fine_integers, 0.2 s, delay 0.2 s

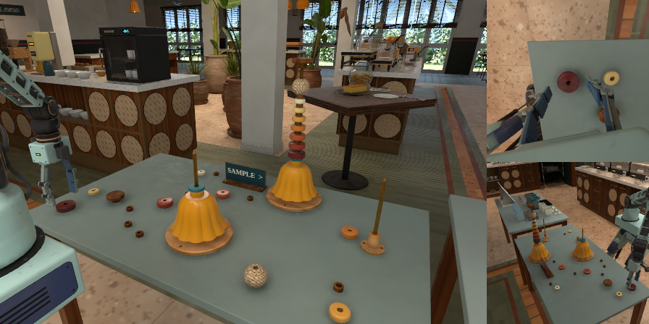R 391 445 57, 0 0 -100, 97 24 0, 81. Base. Camera -106 -493 524, 81 44 -38, 48 -88 0
39149,44527,5709,-19307,-24696,-14,8113,0,0,0

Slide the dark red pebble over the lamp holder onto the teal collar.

39220,44462,2353,-19306,-24702,-39,8113,1,7,2
